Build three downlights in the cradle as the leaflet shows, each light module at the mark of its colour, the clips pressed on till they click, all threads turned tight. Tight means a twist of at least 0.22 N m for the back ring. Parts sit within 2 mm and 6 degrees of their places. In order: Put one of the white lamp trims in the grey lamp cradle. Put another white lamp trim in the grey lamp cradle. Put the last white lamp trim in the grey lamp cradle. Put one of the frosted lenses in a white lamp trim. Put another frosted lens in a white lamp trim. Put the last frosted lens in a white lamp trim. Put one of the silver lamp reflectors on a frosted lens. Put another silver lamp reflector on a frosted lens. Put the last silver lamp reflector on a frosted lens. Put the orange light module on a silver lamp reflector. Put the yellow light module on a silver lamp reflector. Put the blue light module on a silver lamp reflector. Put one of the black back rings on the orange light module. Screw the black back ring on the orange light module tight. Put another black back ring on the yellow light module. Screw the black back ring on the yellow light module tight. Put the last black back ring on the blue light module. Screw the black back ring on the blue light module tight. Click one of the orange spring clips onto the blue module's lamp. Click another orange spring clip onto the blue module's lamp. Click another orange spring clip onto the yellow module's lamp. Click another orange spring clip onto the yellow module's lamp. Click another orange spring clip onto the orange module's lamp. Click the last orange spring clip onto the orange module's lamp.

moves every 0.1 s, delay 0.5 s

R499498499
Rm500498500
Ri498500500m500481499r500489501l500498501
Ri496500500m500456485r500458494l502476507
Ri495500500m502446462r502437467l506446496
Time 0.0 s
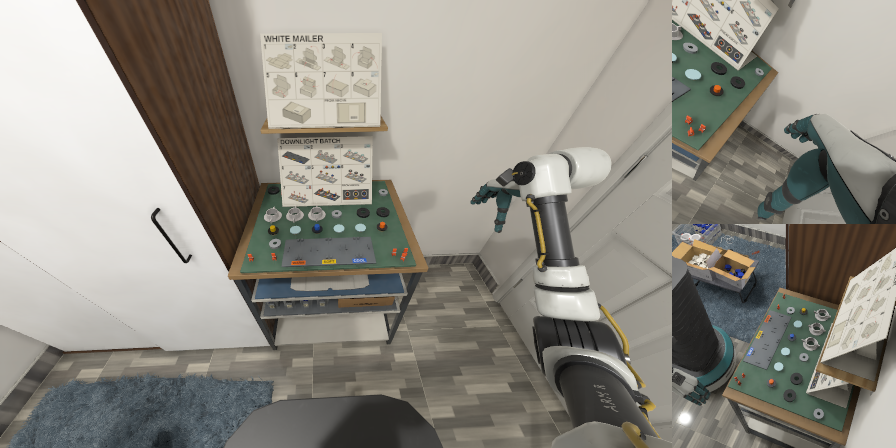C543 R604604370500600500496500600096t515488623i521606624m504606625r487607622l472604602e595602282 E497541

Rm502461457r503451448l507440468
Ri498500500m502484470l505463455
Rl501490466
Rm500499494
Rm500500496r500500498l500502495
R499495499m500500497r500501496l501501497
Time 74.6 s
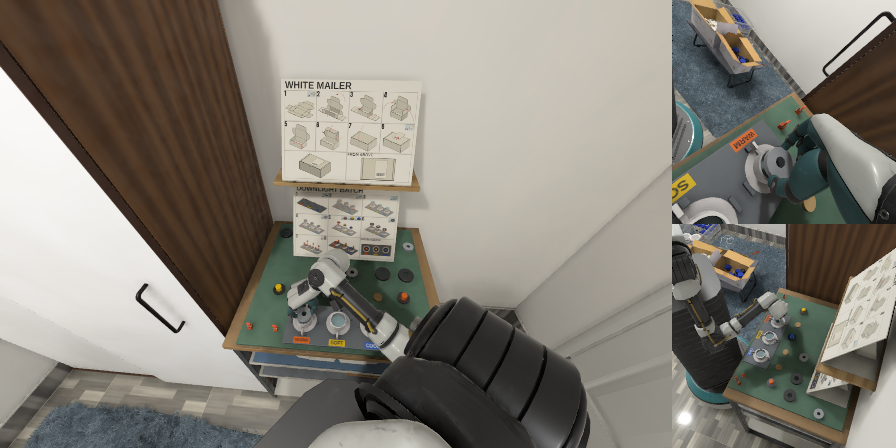C542 R474674335500600500403500474024t515520624i515573625m506545563r490543556l478541551e546636284 E457542

hold
R499500500
hold
hold
R499499499
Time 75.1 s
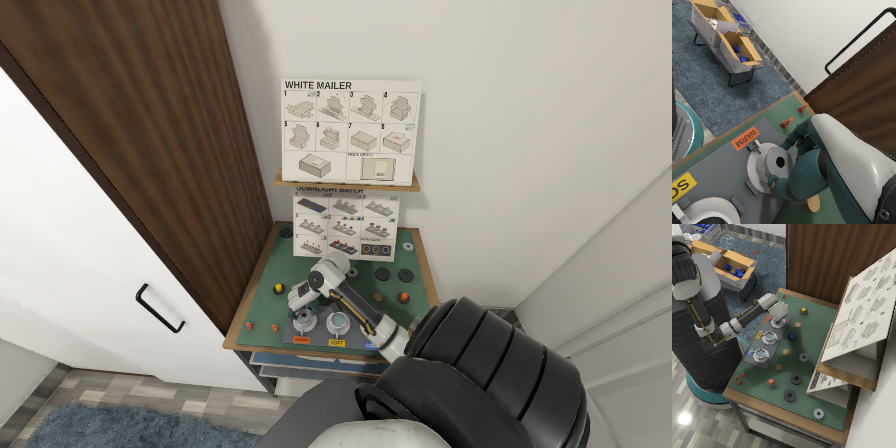C542 R474676335500600500403500474024t515520624i515573625m506545563r490543556l478541551e546636283 E457542

hold
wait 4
Rt501508499i501492499
Rt500501500i500499500
Rt500498500i500502500
Rt500496500i500504500
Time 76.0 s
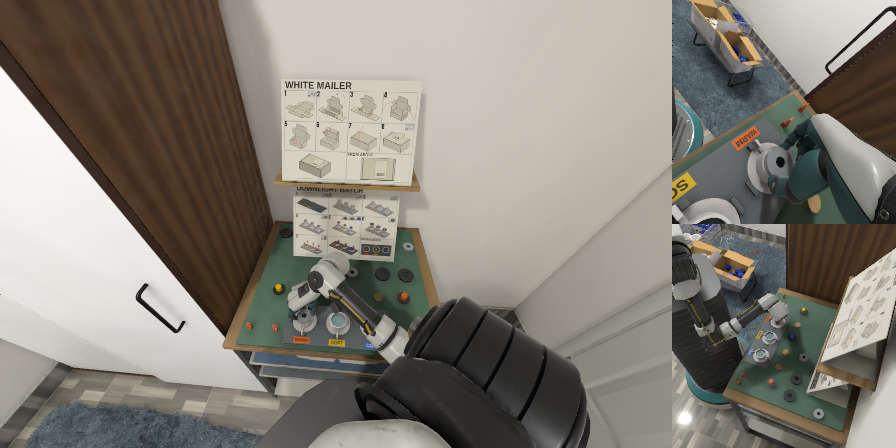C542 R474676335500600500403500474025t515519624i515573625m506545563r490543556l478541551e546636284 E457542

Rt500491500i500509500m500499502r500499502l500499501
Rt500491500i500511500m500499506l500499503
Rt500494500i500507500m500498507r500498506
Ri500502500m500499507r500499504l501499505
Rm500500505
Rm500501504r500500502l500500503
R500496500r500500502l500500502
R501492501500501500500r500500502
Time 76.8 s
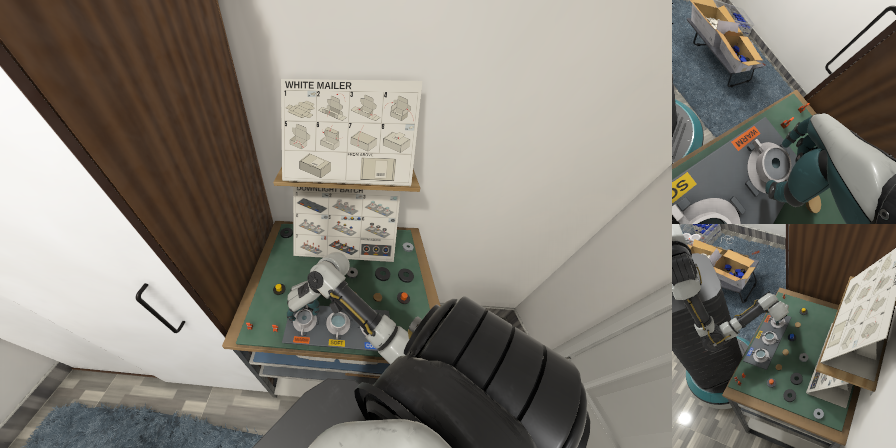C542 R474677335500600500403500474039t515510624i515584626m506543567r490542558l478540553e546636283 E457542

R505490506500505500500r500500502
R513490515500511500500r500500502l501500501
R521492524500516500500
R526494530500519500500r500499501
R528496532500520500500
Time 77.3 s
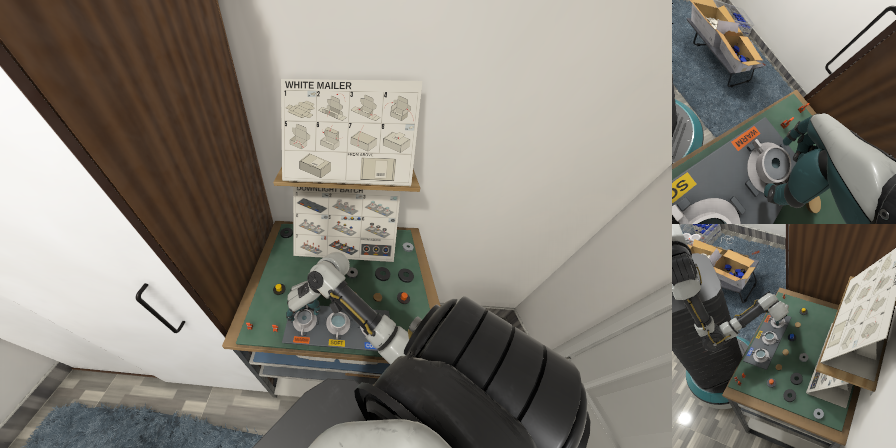C542 R474676335500600500403500474041t515508624i515585626m506543574r490541563l478540558e547636284 E457542

R528497533500521500500
R527498532500521500500
R528499532501521500500
R528499532501521500500
R528499532501521500500
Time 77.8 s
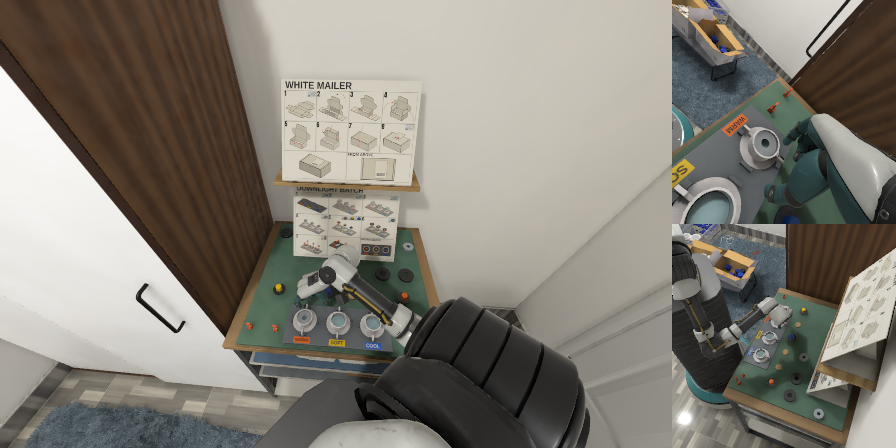C542 R483672345500600500400500497041t515508624i515585626m506543574r490540566l479540559e562628292 E457542

R528499533500521500500
R528499533500520500500
R528499532500520499500
R527498531501520499500
R524498528501518499500
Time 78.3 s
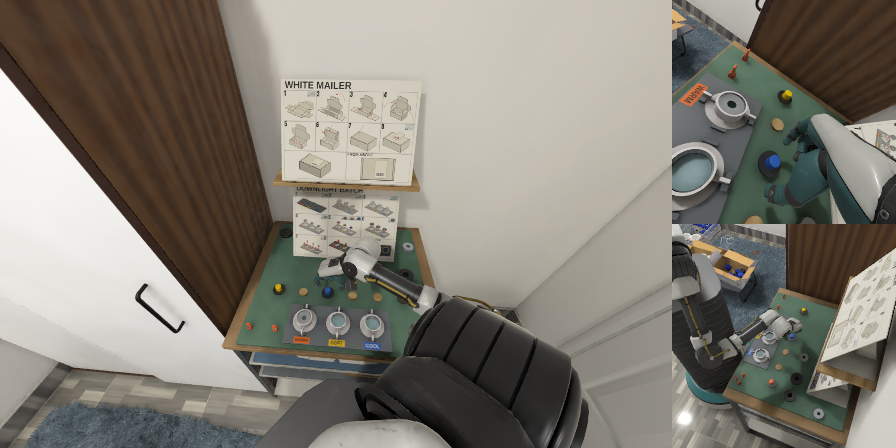C542 R497672362500600500405500532041t515508624i515585626m506543574r490540566l479540559e576616298 E457542

R518499521501514500500
R511499513500508500500
R505499505500504500500
hold
R499499499
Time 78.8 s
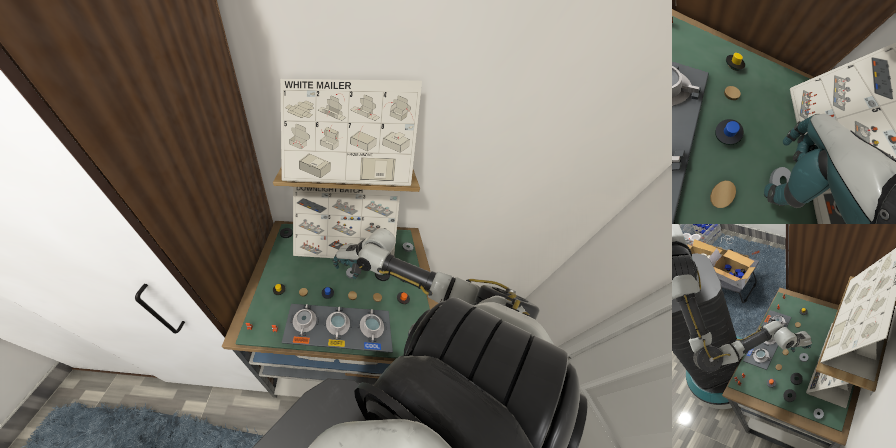C542 R511672378500600500422500563041t515508624i515585626m506543574r490540566l479540559e580609303 E457542

hold
Rt500504500i500496500
R499505499i500497500
R499512499t500503500
R499519499t500503500i500496500
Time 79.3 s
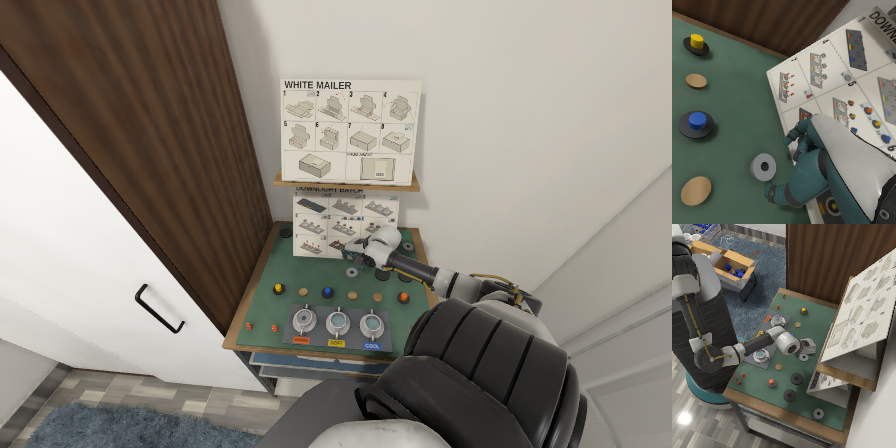C542 R515672383500600500429500571041t515508624i515585626m506543574r490540566l479540559e581608303 E457542

R498521499t500501500i500499500
R499519499t500505500i500495500m500500499
R499515499t500499500i500501500m499500500
R499509500t500499500
R499505499m500500501
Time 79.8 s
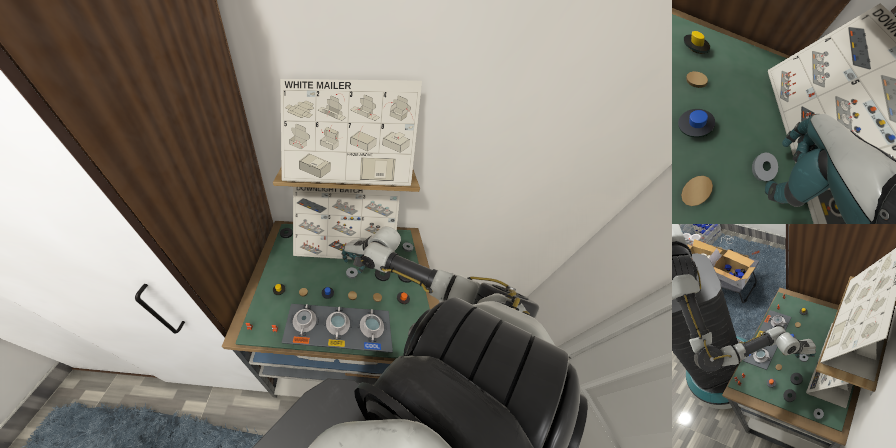C542 R515677383500600500429500571035t515512624i515581626m506543574r490540566l479540559e578612302 E457542

hold
hold
hold
hold
hold
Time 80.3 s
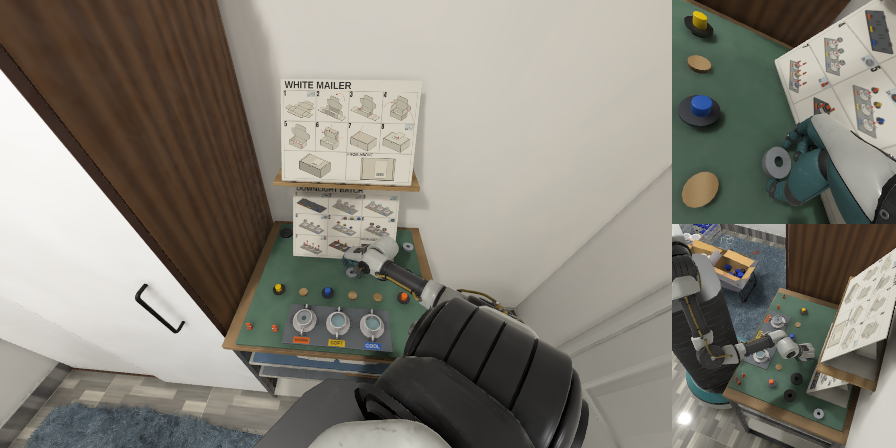C542 R515684382500600500429500571033t515513624i515580626m506543574r490540566l479540559e573617299 E457542

R499498500
R498498500
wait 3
Rt500505500i500495500
hold
Rt500505500i500495500
Rt500504500i500494500
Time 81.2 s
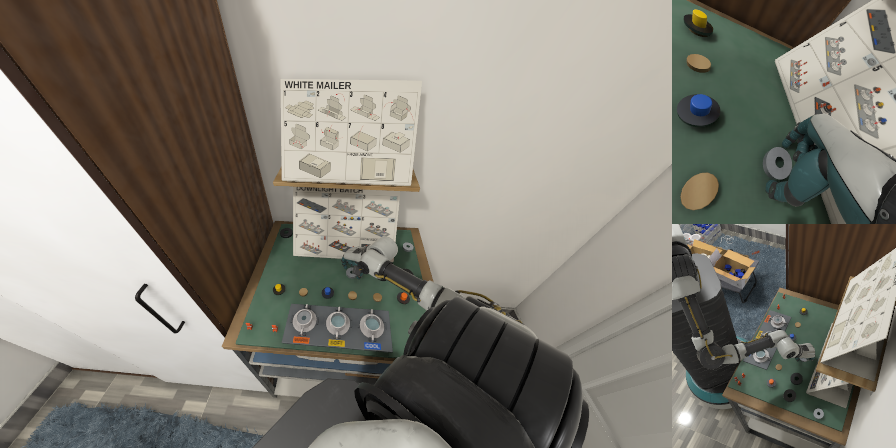C542 R515684383500600500429500571034t515513624i515580626m506543575r490540566l479540559e573617299 E457542

Rt500504500i500494500
Rt500502499i500497499
Rt500508498i501492498m500500498r500501498l500500499
Rt501514497i502487497m500500497r500500497l500500497
R499495499t501515498i502487498m500500497r500500497
R499489499500501500500i501486497m500500497r500500497l501500498
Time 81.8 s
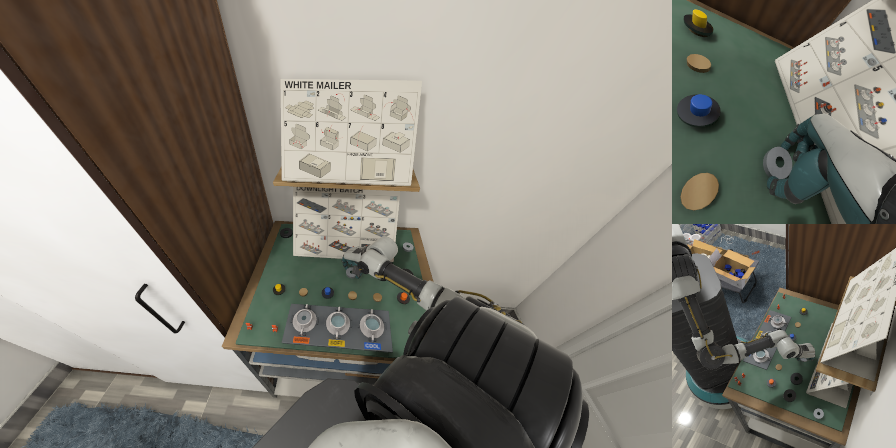C542 R515684383500600500429500571026t515518625i515574626m506543575r490540566l479540559e573617299 E457542

R498481493500503499500m500500497r500500497l501501498
R494475481500505499500i501485497m500500497r500500497l500500498
R490474466500507500500m500500497r500500497l500500498
R486479454500509500500
R485486447500510500500m500500497r500501498l500501498
R483491444500510500500
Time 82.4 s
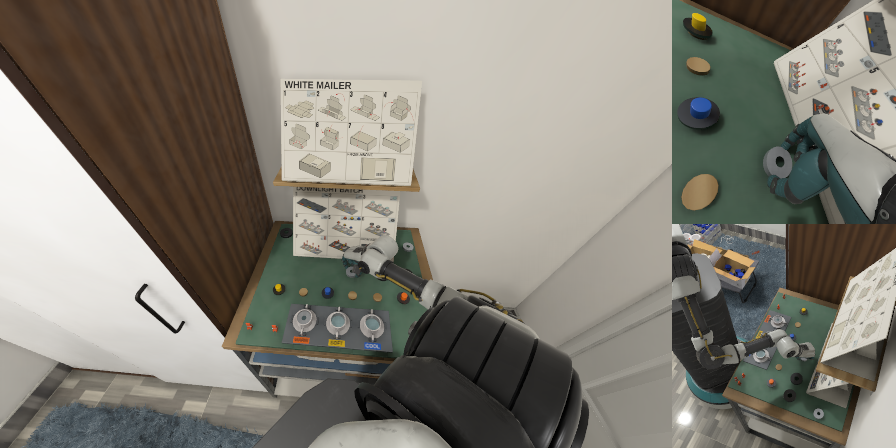C542 R515681382500600500430500572024t515519624i515573625m506544570r490540561l479540556e575615299 E457542

R483494444500510500500m500500497r500501498l500501498
R483497445500510500500
R484498446499510500500
R484500449499509500500m500501499r499501499l500501499
R487503460500507500500
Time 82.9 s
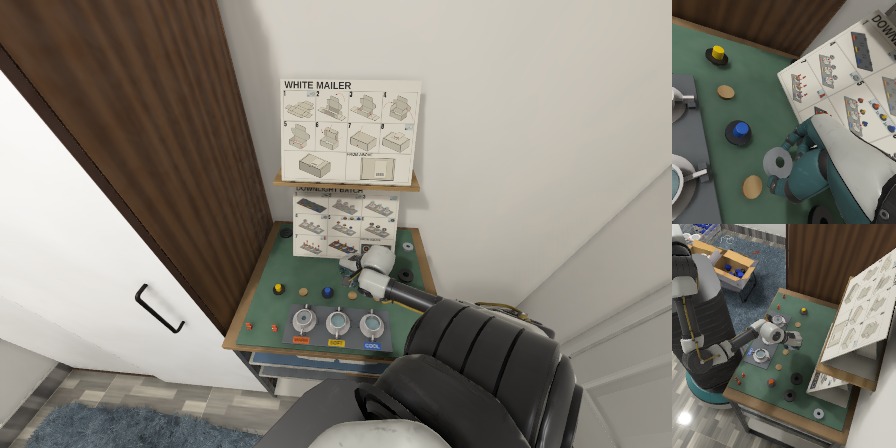C542 R508672360500600500442500581024t515519624i515573625m506544565r490541558l479541553e582616287 E457542

R492506476500505500500
R496505492
R499503499499500500500
R499500501
hold
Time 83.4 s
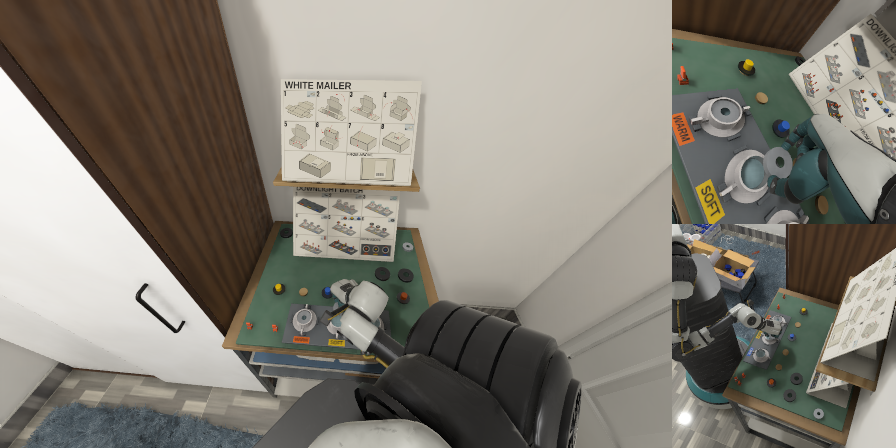C542 R502672335500600500456499590025t515519624i515573625m506544563r490542556l478542551e564631253 E457542

hold
hold
hold
hold
R498500501
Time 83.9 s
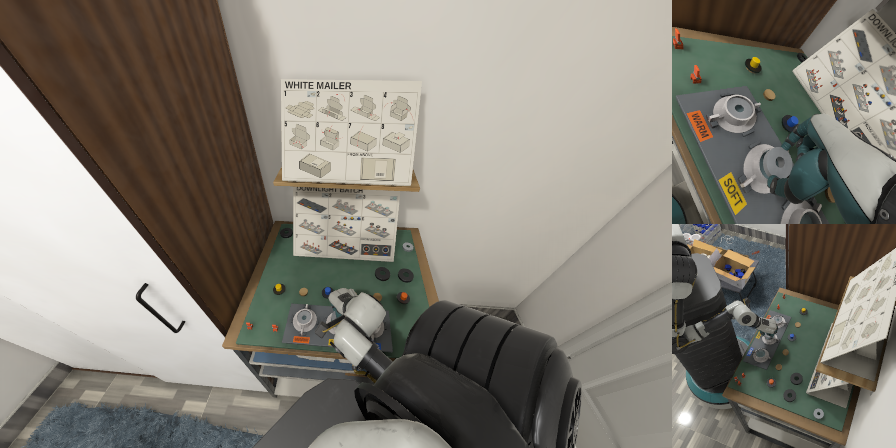C542 R501673333500600500457500590025t515519624i515573625m506545563r490542556l478542551e562632249 E457542

hold
Rt500514497r500501500
hold
hold
hold
R499500499
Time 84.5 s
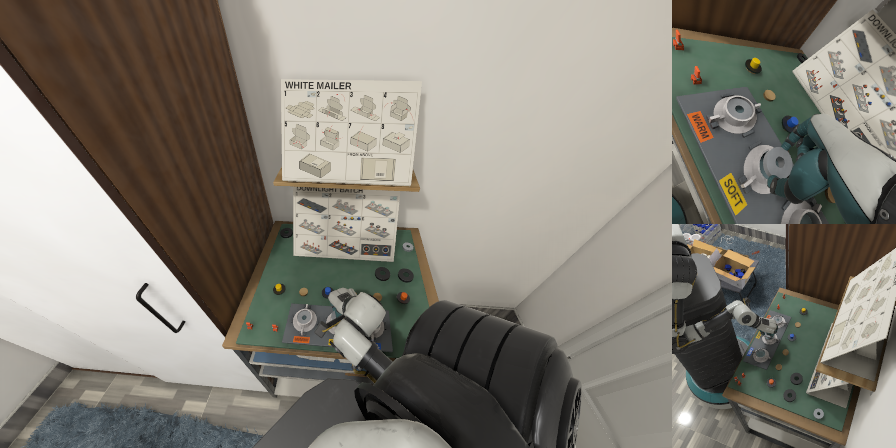C542 R501673333500600500457500590025t515519624i515573625m506545563r490542556l478542551e561632249 E457542

R499502499
R499504500
R499505500
R499505500
R498504500
R498503500
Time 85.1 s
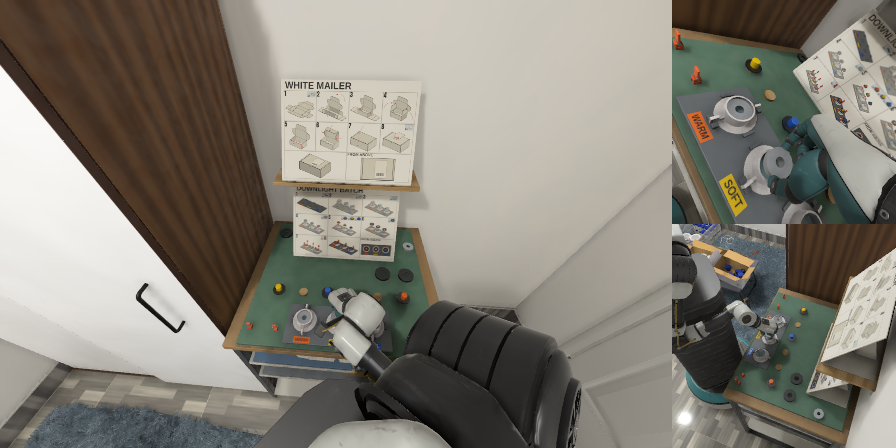C542 R501673333500600500457500590025t515519624i515573625m506545563r490543556l478542551e561632249 E457542

hold
R499501500
hold
hold
hold
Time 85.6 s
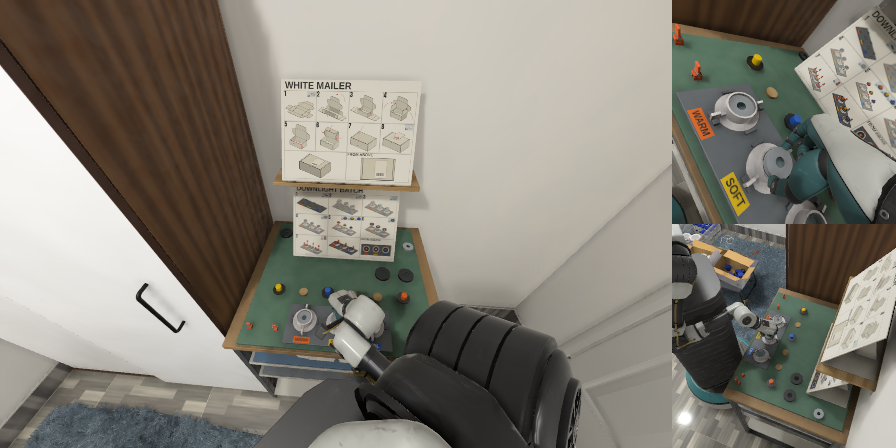C542 R501676333500600500457500590025t515519624i515573625m506545563r490543556l478542551e561632249 E457542

Rt500508499i501492499
Rt500501500i500499500
Rt500498500i500502500
Rt500496500i500504500
Rt500491500i500509500m500499502r500499502l500499501
Rt500491500i500510500m500499506r500499504l500499503
Rt500494500i500506500m500498507l500498503
Rt500498500m500500506r500499506l501498505
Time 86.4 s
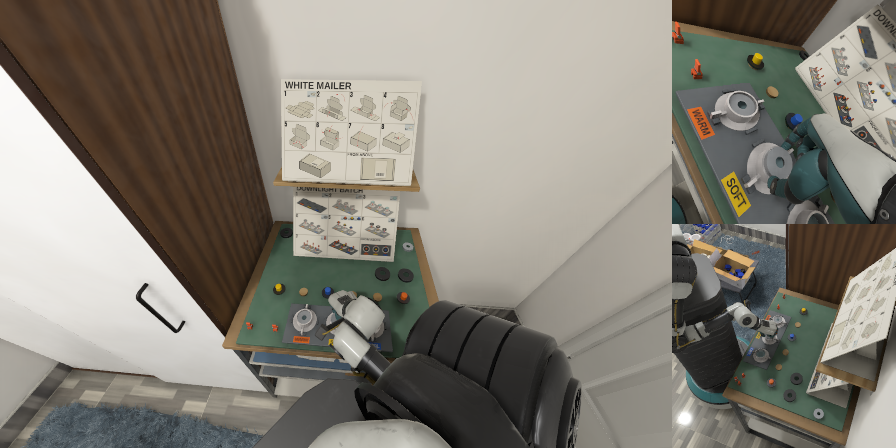C542 R501677333500600500457500590027t515518624i515575625m506545563r490543556l478542551e561632249 E457542

Rm500500505l501499503
Rm500501504r500499505l500500503
R499496500r500500502l500500502
R499492501500501500500r500500502
R505488506500504500500l501500502
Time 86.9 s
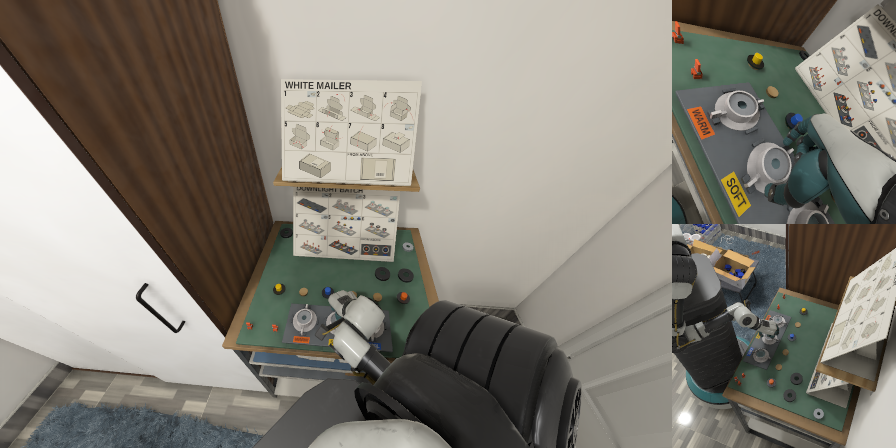C542 R501677333500600500457500590040t515508624i515585625m506543571r490541562l478540556e561632249 E457542

R515488517500508500500
R526490529499511501500
R534495538499514502500l500499501
R537498541499517502500
R536499540500519502500
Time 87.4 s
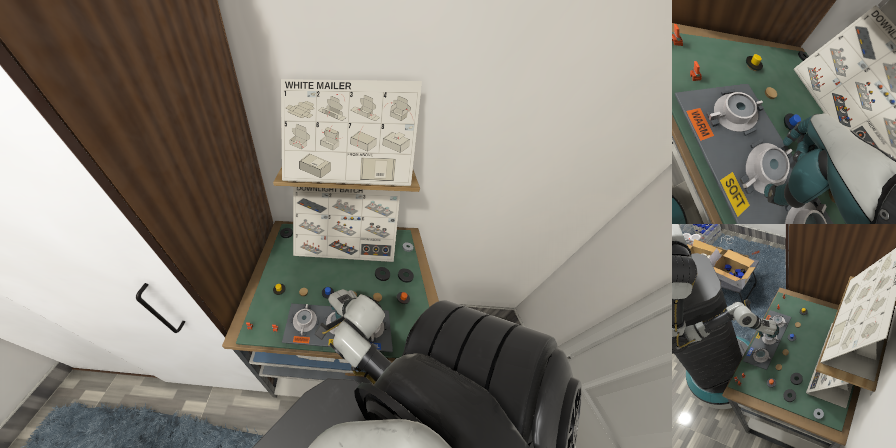C542 R502674334499600500459500591041t515508624i515585625m506544574r490540566l478539558e562632250 E457542

R533498536500521502500
R529498533500521502500
R527498530500521502500
R526499529501521501500
R527499528501521501500
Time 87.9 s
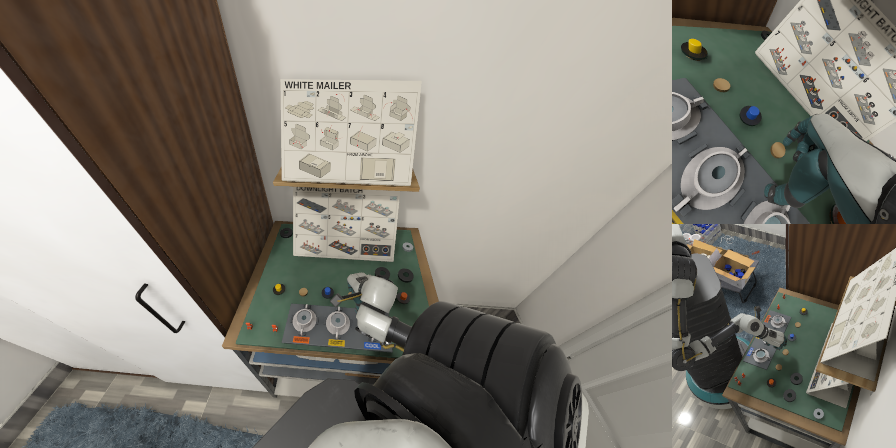C542 R517672351496600499483500598041t515508624i515585625m506544574r490540566l479539560e585616275 E457542

R527499528501520501500
R528498527501520501500
R528498526501520501500
R529498525501521501500
R530499525501521501500
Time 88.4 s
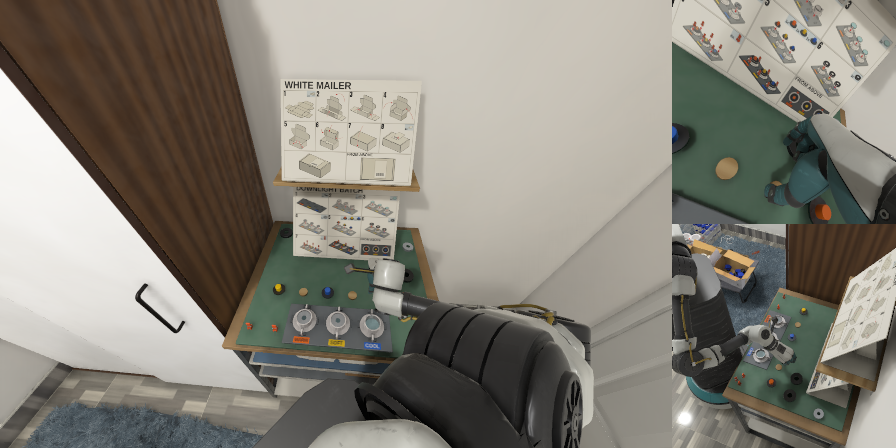C542 R532672366493600501519500598041t515508624i515585625m506544574r490540566l479539560e591605290 E457542

R532499526501520502500
R536498529501519501500
R537498532501516501500
R536498536502511501500
R535498539502505501500
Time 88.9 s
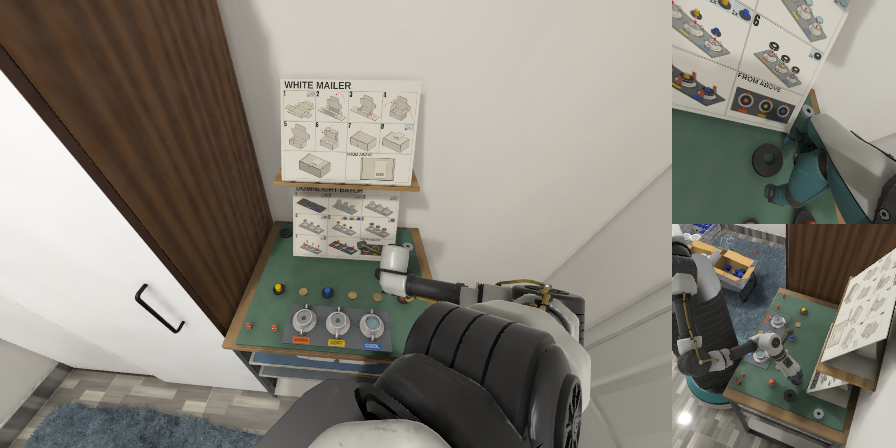C542 R547672380491599505551500586041t515508624i515585625m506544574r490540566l479539560e591599298 E457542

R532498540502499501500
R529498539502494501500
R525498538502492501500
R521498534502492501500
R516499527501493501500
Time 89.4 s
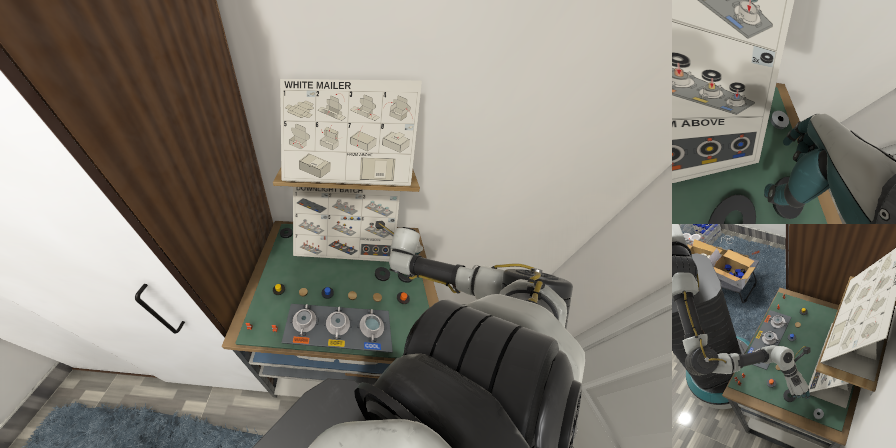C542 R565672397490599509570500572041t515508624i515585625m506544574r490540566l479539560e588597305 E457542

R509499517501495500500
R503498507
hold
hold
hold
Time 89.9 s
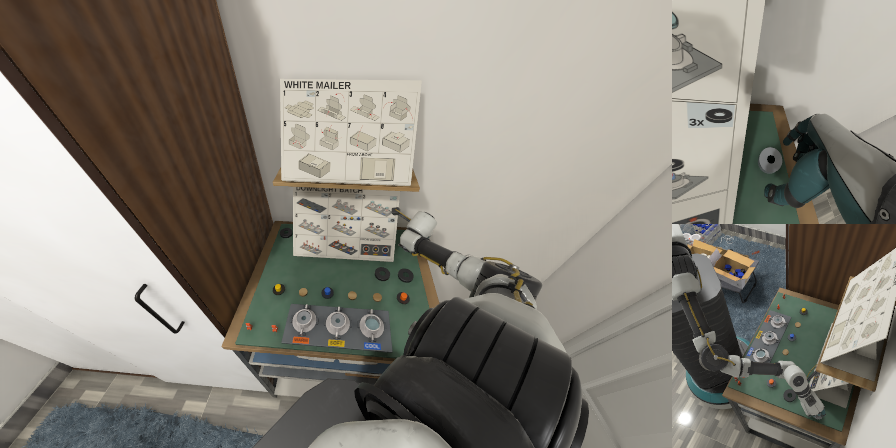C542 R578672414486599510562501579041t515508624i515585625m506544574r490540566l479539560e579602311 E457542

hold
hold
hold
R500497498
hold
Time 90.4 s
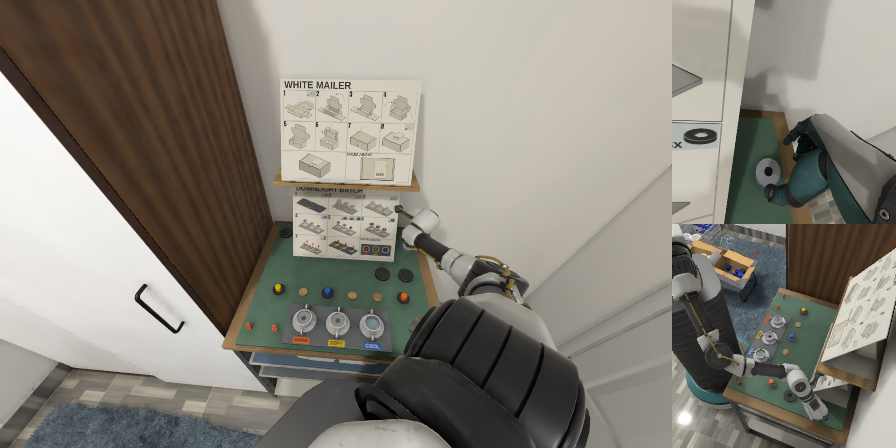C542 R579672417486598510560500580041t515508624i515585625m506544574r490540566l479539560e577603312 E457542

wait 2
R498505498500502500500t500504500i500496500
R498513498500505500500l500500499
R497520498500508500500
R497521498500508500500t500504500i501495500
R497519498t500499500i500499500
R498513498t500501500i500501500
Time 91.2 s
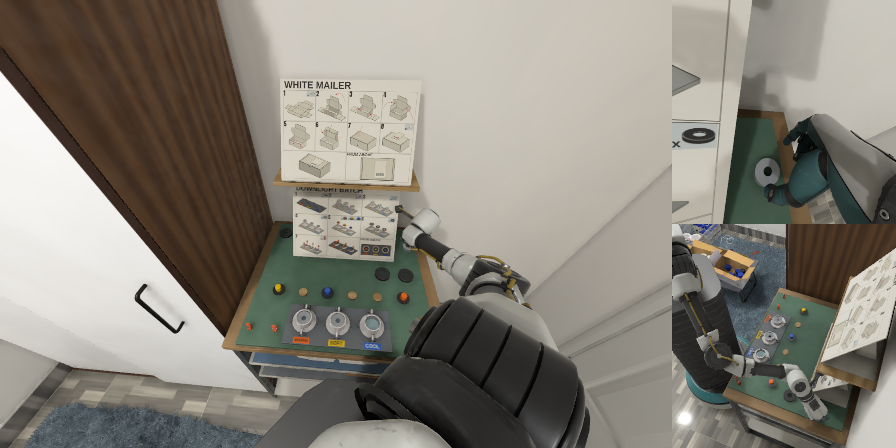C542 R579672416486598510560500580041t515509624i515585625m506544574r490540566l479539560e577603312 E457542

R499508498t500499500
R499503498
hold
R499498499
hold
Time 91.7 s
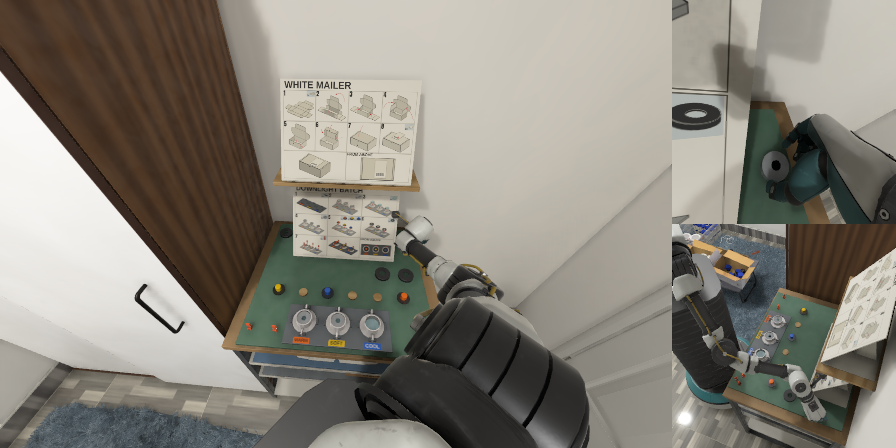C542 R578682416487598511568501573034t515513624i515579625m506544574r490540566l478539559e566611313 E457542

hold
hold
Rt500505500i500495500
hold
Rt500505500i500495500
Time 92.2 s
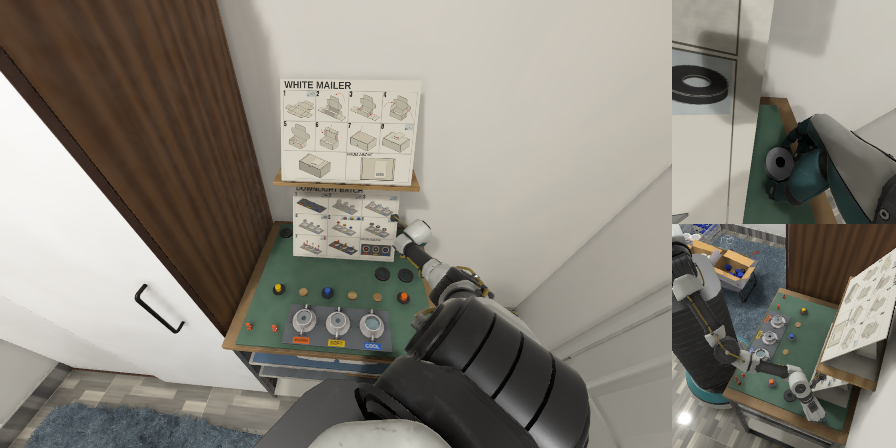C542 R578684416487598512568500573035t515512624i515581625m506544574r490540566l478539559e565612314 E457542

Rt500504500i500495500
Rt500504500i500495500
Rt500501500i500498500
Rt500507499i501493499m500500499r500500499l501501499
Rt501513498i502488498m500500497r500500497l501501497
R499494498t501514497i502486497
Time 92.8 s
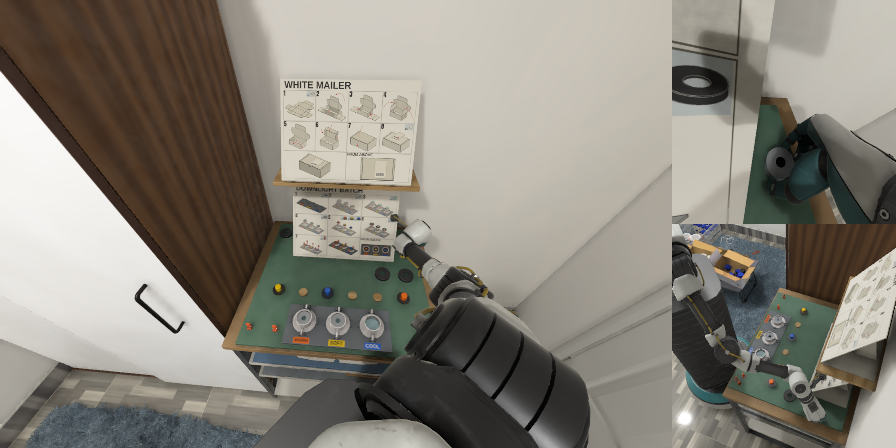C542 R578684416487598512568500573027t515517624i515575626m506544574r490540566l478539559e565612314 E457542

R499487498t501516497i501484497m500500497r500500497l501500497
R497480491500499499500t501515497m500500497r500500497
R493478480500498499500m500500497r500500497l500500498
R488480468500497500500m500500497r500500497l500500498
R483486459500497500500
R478491456500497501500m500500497r500501497l500501498
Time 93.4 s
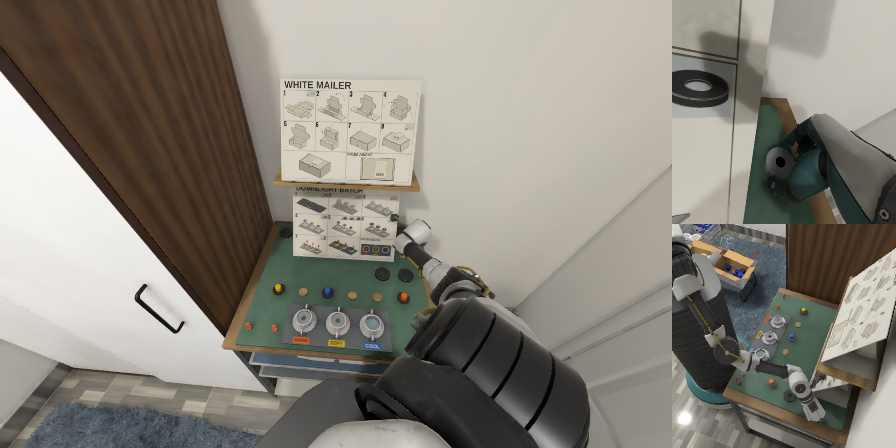C542 R578683416487598512568500573024t515519624i515573625m506544571r490540563l479540556e567611313 E457542

R475495458499497501500
R472495463499497501500t500515497m500500497l500501498
R468495466499497500500m500501498r500501499l500501499
R462494468500496500500
R455494470500496500500
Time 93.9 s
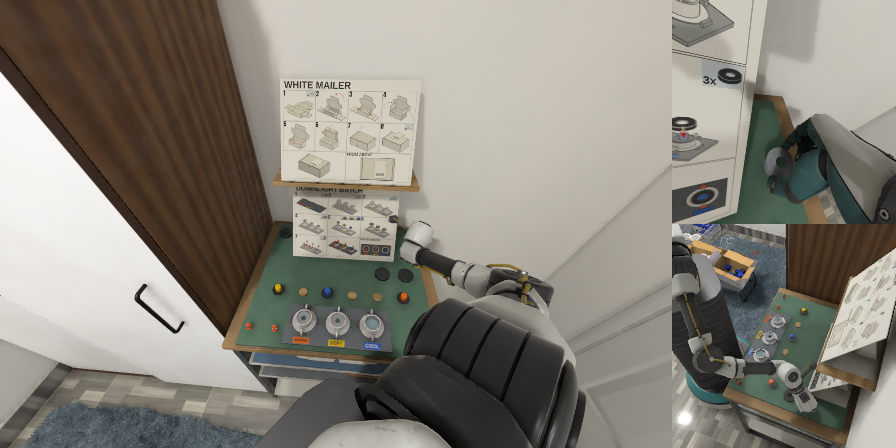C542 R570675399487598512564499577024t515519624i514573626m506544566r490541558l479540553e587598305 E457542

R450494474499496500500m500500499r499501499
R446494480499496500500
R450495485500496500500
R460497490
R474498494500498500500
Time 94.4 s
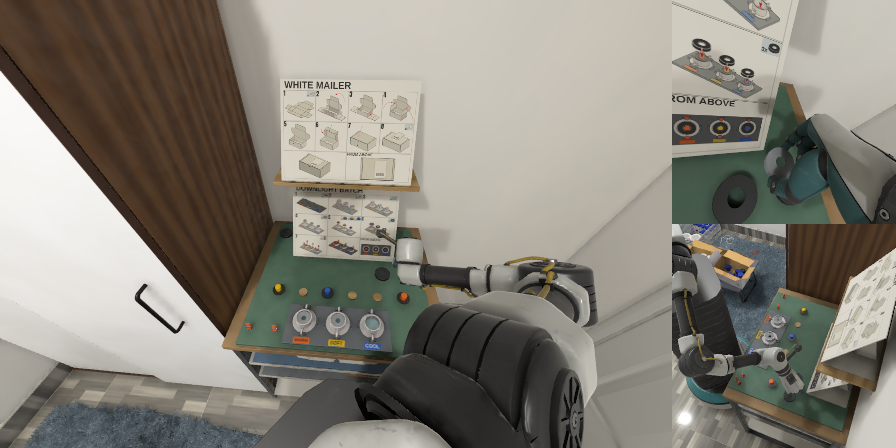C542 R555673384487598511560499580025t515519624i514573626m506545563r490542557l478541551e593592301 E457542

R488498498
hold
hold
hold
hold
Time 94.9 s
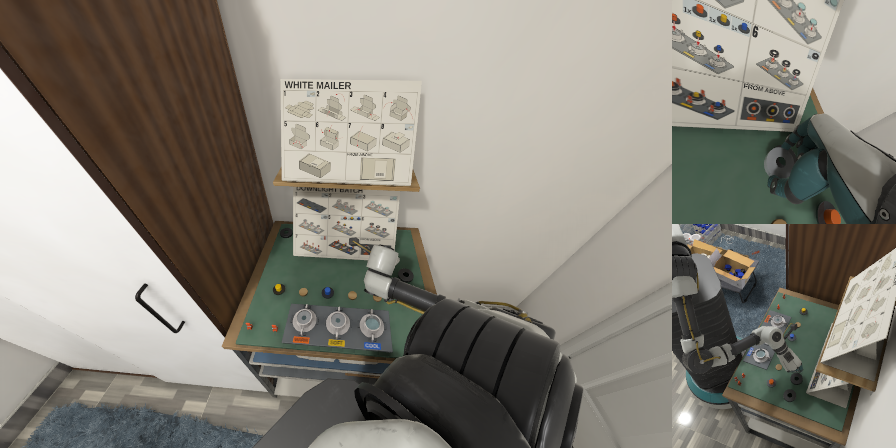C542 R534671377486599510556500583025t515519624i514573626m506545563r490542556l478541551e581616291 E457542

hold
R499500500
hold
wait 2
B498502500
B490507500
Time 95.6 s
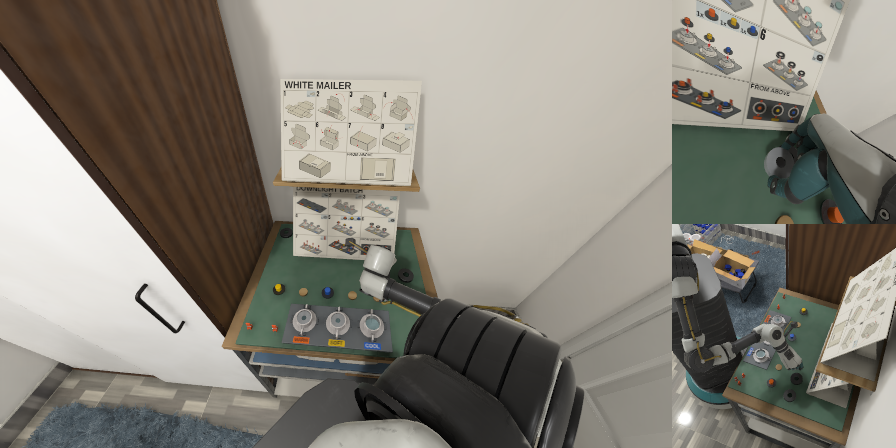C542 R534671377486599510556500583025t515519624i514573626m506545563r490542556l478541551e580616291 E457542

B479515500
B467524501
B460530501
B455533501
B456533500
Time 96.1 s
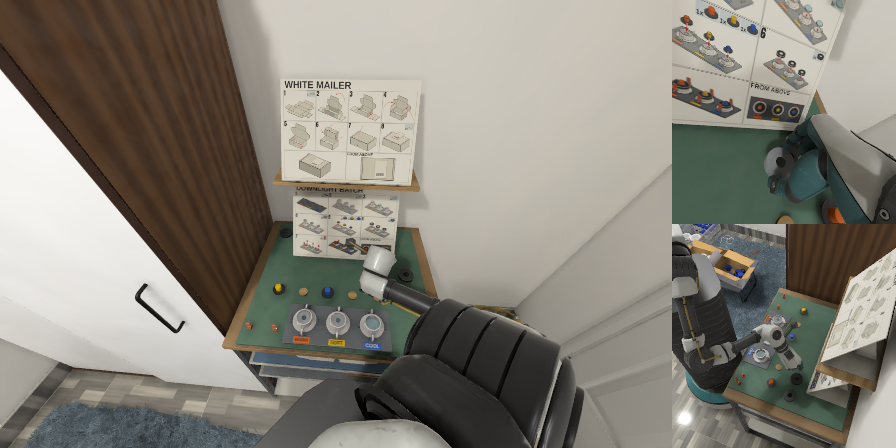C542 R534672377486599509556500583025t515519624i514573626m506545563r490542556l478541551e580616289 E457542

Rt499514497r500501499 B461529501
B469523501
B480514501
B492506500
hold
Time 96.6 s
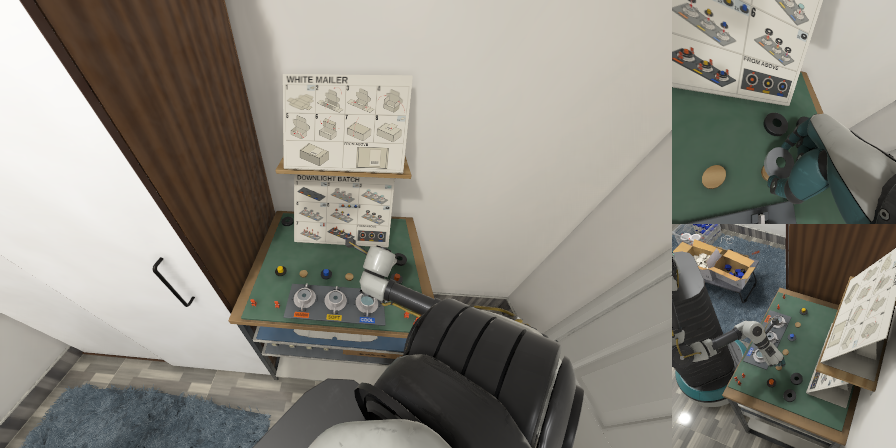C542 R533671377486598510556499583025t515519624i514573626m506545563r490542556l478541551e580616292 E457542

hold
hold
hold
hold
Rt502515498
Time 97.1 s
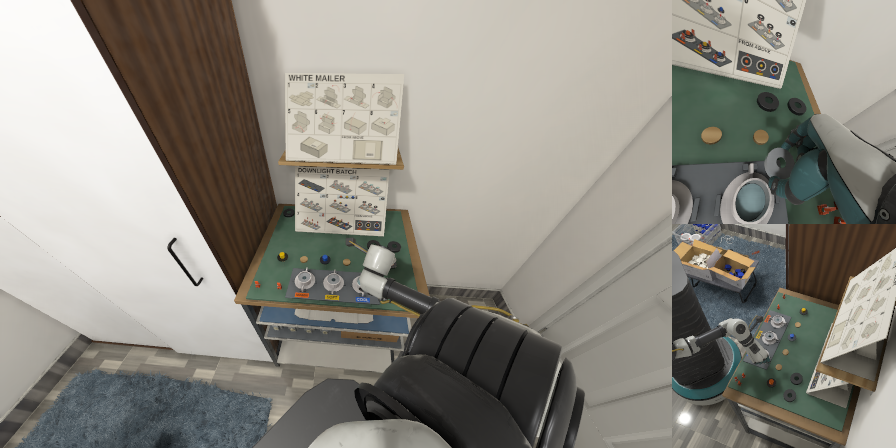C542 R534672379486598510556500583025t514519624i514573626m506545563r490543556l478541551e579617292 E457542

hold
hold
hold
hold
R498496498500499500500
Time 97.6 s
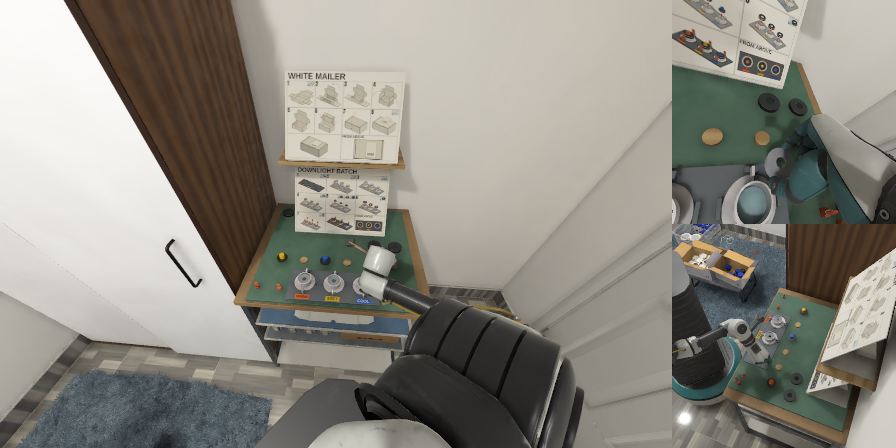C542 R534672377486598510556500583025t514519624i514573626m506545563r490543556l478541551e580616291 E457542

R495493495500498500500
R488492488500495500500
R481494481500492500500
R479501478500490500500
R482507480500491500500
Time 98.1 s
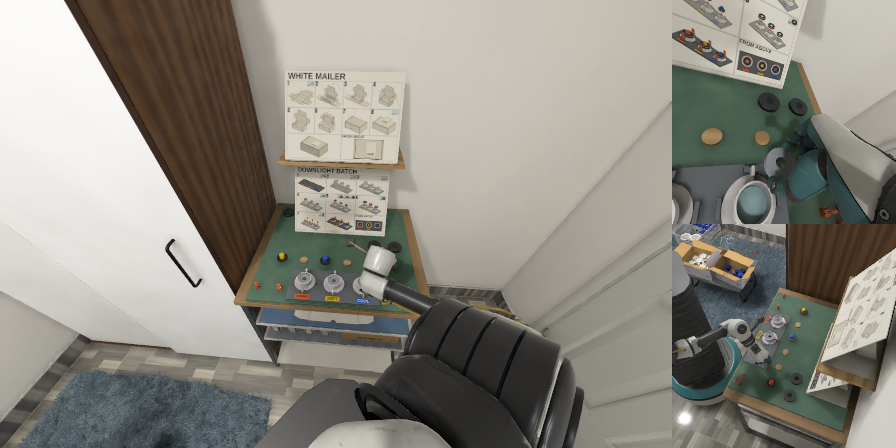C542 R534672377486598510555500583025t515519624i514573626m506545563r490543556l478541551e580616291 E457542

R488509488500494500500
R494507495
hold
hold
hold
